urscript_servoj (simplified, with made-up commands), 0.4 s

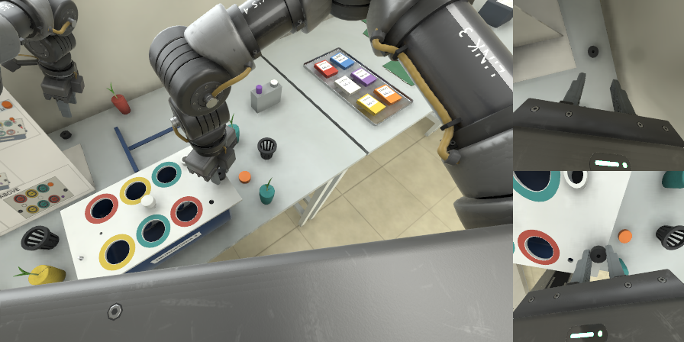R joints 107 -10 -109 107 -64 10 -27, 384 47 968, 0 -1 -100, 81 -59 0, 26. L joints 95 19 -128 36 -80 8 18, 667 474 957, 0 42 -91, 100 1 0, 45. Torso joints 765. Base. Camera 116 -8 1444, 49 -6 -87, -12 -99 0
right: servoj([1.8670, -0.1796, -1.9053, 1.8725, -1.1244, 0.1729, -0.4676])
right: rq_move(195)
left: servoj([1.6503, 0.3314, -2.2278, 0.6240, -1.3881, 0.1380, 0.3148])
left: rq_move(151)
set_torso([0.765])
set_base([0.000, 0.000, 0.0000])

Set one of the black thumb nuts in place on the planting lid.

right: servoj([1.8671, -0.1780, -1.9054, 1.8733, -1.1243, 0.1728, -0.4681])
right: rq_move(255)
left: servoj([1.5694, 0.4433, -2.2369, 0.6105, -1.2672, 0.1092, 0.2457])
set_base([0.000, 0.000, -0.0005])
